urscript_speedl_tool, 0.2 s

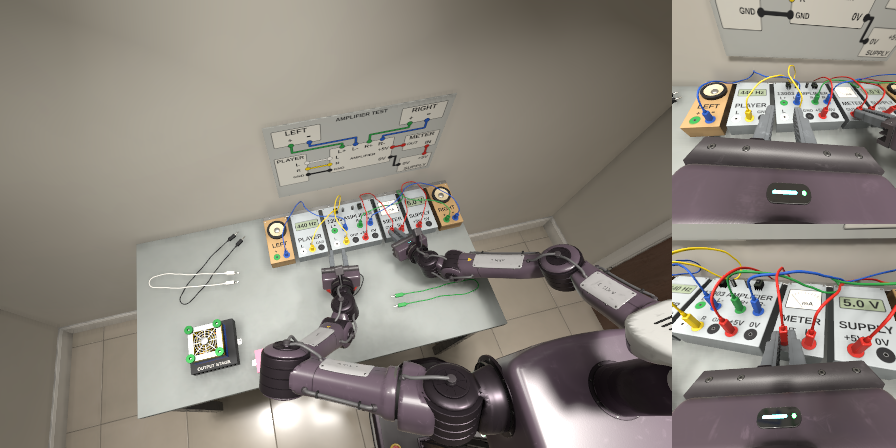R 209 1201 575, -41 50 76, 88 0 48, 11. L 10 1113 456, -9 37 92, 99 0 10, 27. Base. Camera 2067, 0 89 45, 100 0 0

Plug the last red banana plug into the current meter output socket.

speedl(in_tool([0.010, 0.000, -0.008, 0.00, 0.00, 0.00]), a=5) # right
rq_move(255) # right
speedl(in_tool([0.001, 0.001, -0.003, 0.00, 0.00, 0.00]), a=5) # left
rq_move(193) # left
set_base([0.000, 0.000, 0.00])
